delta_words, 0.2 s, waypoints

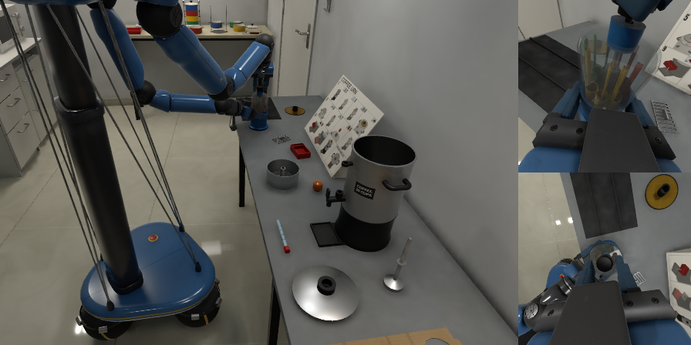R 24 560 1521, -4 94 34, 99 0 12, 40. L 22 691 1527, 73 39 56, 60 0 -80, 78. Base. Camera 1520, 2 56 83, 100 -3 0

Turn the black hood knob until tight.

R down 2 away 3 tipnear 8 ccw 12 tipright 3 L right 0 tipaway 0 close 10 B500500500
